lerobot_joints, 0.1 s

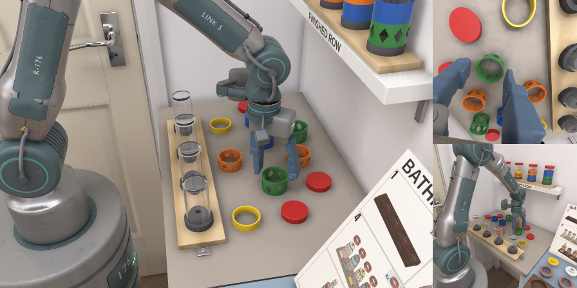R joints -18 18 117 1 47 -58, 461 141 50, -2 1 -100, -97 26 2, 63. Torso joints 32. Camera 509 -570 639, -16 79 -59, 99 16 -5
{"j1.pos": -17.7, "j2.pos": 17.8, "j3.pos": 116.7, "j4.pos": 1.0, "j5.pos": 46.6, "j6.pos": -57.9, "grip.pos": 70, "t1.pos": 32.5}

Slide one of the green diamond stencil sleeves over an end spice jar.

{"j1.pos": -17.7, "j2.pos": 19.6, "j3.pos": 117.5, "j4.pos": 1.0, "j5.pos": 43.9, "j6.pos": -58.1, "grip.pos": 70, "t1.pos": 32.5}
